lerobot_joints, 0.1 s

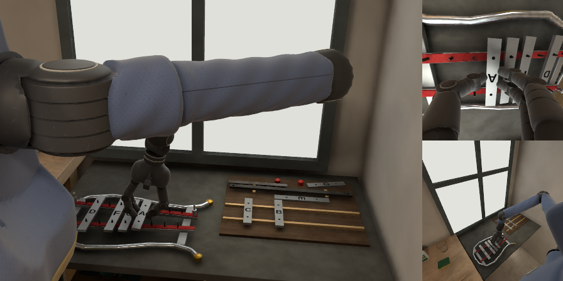R joints 87 51 -109 123 -60 -9 66, 582 -189 53, 0 23 -97, -3 97 23, 19, tips 0 -22 176, 15 19 178, -15 19 178. Torso joints 766. Base. Camera -580 -538 827, 90 11 -41, 13 -99 2
{"j1.pos": 86.6, "j2.pos": 51.4, "j3.pos": -109.4, "j4.pos": 123.2, "j5.pos": -59.8, "j6.pos": -9.4, "j7.pos": 66.0, "grip.pos": 12, "thumb_x.pos": 0.0, "thumb_y.pos": -22.2, "thumb_z.pos": 176.1, "index_x.pos": 15.2, "index_y.pos": 19.2, "index_z.pos": 177.6, "middle_x.pos": -15.2, "middle_y.pos": 19.3, "middle_z.pos": 177.7, "t1.pos": 765.9, "forward.pos": 0.0, "left.pos": 0.0, "turn_left.pos": 0.0}

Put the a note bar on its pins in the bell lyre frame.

{"j1.pos": 86.5, "j2.pos": 51.5, "j3.pos": -109.4, "j4.pos": 123.2, "j5.pos": -59.7, "j6.pos": -9.5, "j7.pos": 65.9, "grip.pos": 3, "thumb_x.pos": 0.0, "thumb_y.pos": -17.1, "thumb_z.pos": 174.1, "index_x.pos": 15.2, "index_y.pos": 14.3, "index_z.pos": 176.2, "middle_x.pos": -15.2, "middle_y.pos": 14.3, "middle_z.pos": 176.2, "t1.pos": 765.9, "forward.pos": 0.1, "left.pos": -0.1, "turn_left.pos": 0.0}
